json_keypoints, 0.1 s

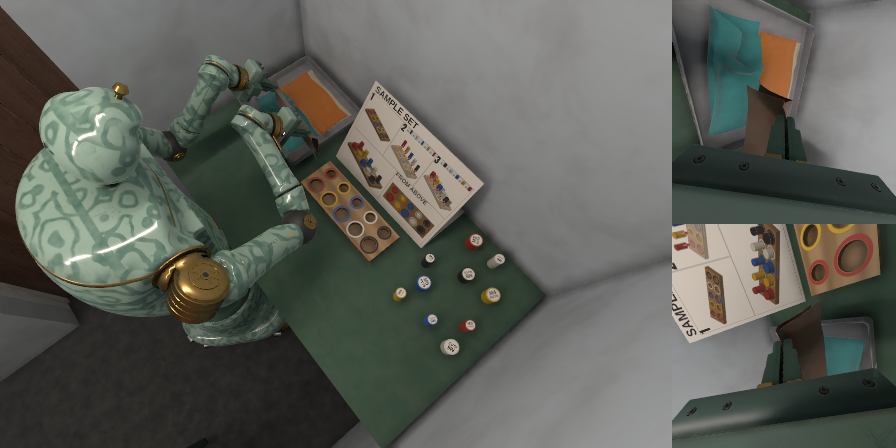R 516 46 187, 69 -11 -72, -71 9 -70, 2. L 535 239 186, 69 -8 -72, 71 -10 70, 2. Base. Camera 190 -514 1164, 21 27 -94, 78 -63 -1
{"right": {"points": [432.9, 59.6, 273.3, 523.3, 45.4, 194.8, 507.7, 47.5, 179.6]}, "left": {"points": [452.0, 248.5, 272.5, 542.8, 238.2, 193.9, 527.3, 240.3, 178.7]}, "base": [0.0, 0.0, 0.000]}

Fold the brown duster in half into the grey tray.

{"right": {"points": [432.8, 58.1, 273.4, 522.5, 44.2, 194.3, 508.3, 46.1, 180.4]}, "left": {"points": [451.9, 247.7, 272.8, 542.0, 237.9, 193.6, 527.8, 239.8, 179.7]}, "base": [0.0, 15.6, 0.057]}
